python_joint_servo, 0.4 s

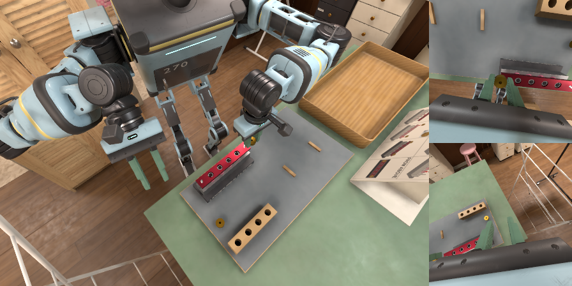R joints 121 55 -65 124 -113 96 63, 534 -250 268, 64 -1 -77, 0 -100 1, 31. L joints 120 18 -81 97 -89 99 86, 487 37 137, 0 1 -100, 13 -99 -1, 25. Torso joints 363. Base. Camera 761 -202 702, -48 20 -85, 46 89 -5
right.servo_j([2.111, 0.960, -1.126, 2.164, -1.964, 1.668, 1.092])
right.gripper.move(0.031)
left.servo_j([2.094, 0.316, -1.414, 1.687, -1.560, 1.734, 1.503])
left.gripper.move(0.025)
torso.move(0.363)
base.move(0.000, 0.000, 0.000)

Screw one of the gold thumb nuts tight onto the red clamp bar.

right.servo_j([2.116, 0.959, -1.123, 2.163, -1.959, 1.672, 1.090])
left.servo_j([2.103, 0.280, -1.429, 1.692, -1.549, 1.720, 1.663])
left.gripper.move(0.000)
torso.move(0.360)
